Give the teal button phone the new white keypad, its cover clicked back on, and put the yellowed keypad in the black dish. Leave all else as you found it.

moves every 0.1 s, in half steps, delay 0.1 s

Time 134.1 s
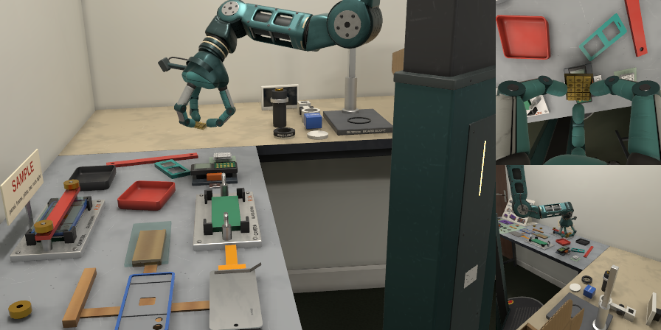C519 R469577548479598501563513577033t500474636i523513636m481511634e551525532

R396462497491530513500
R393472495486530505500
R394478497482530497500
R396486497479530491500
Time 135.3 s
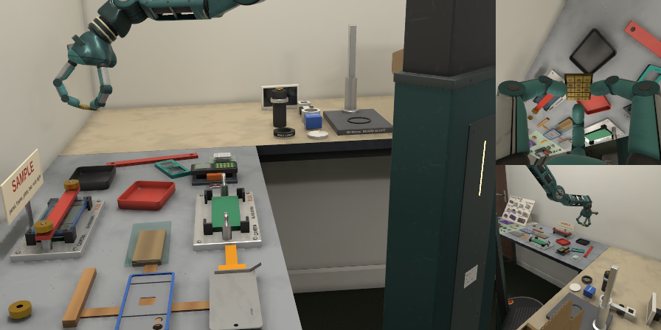C519 R412566546485597480595520523033t500474636i523513636m481511634e501503544

R500500500500502500500
hold
R500500500
hold
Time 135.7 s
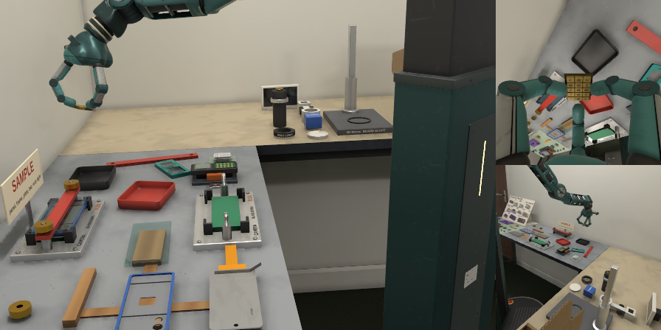C519 R411566546485597479596519522033t500474636i523513636m481511634e499501544

hold
R500508500e500508502
R500520500e500520502
R500534500e500534502
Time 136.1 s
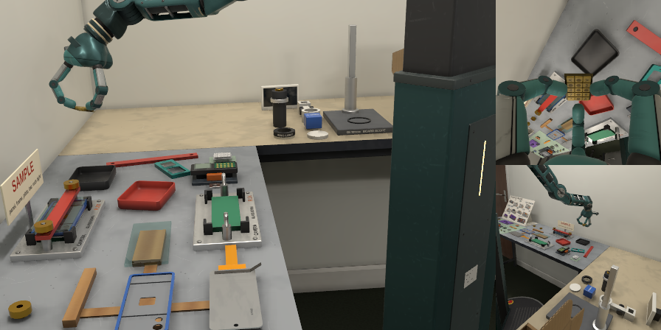C519 R411568546485597479596519522033t500474636i523513636m481511634e499502544

R500544500e500540502
R500552500e498540502
R500550500e498538502
R500542502e500540502
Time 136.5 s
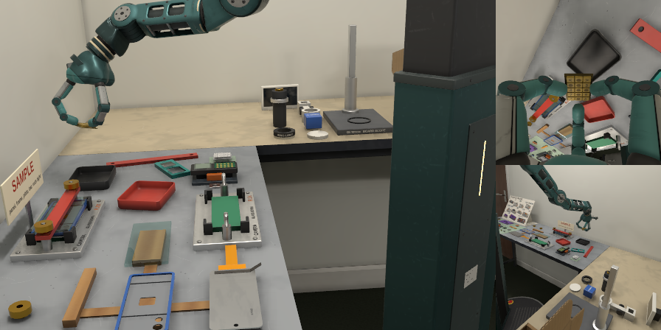C519 R411578546485597479596519522033t500474636i523513636m481511634e499510545

R500538502t500503499i496496497e500542502
R500542500i496496497e500542500
R500542500i496496497e500542500
R500540500i496496498e500542500
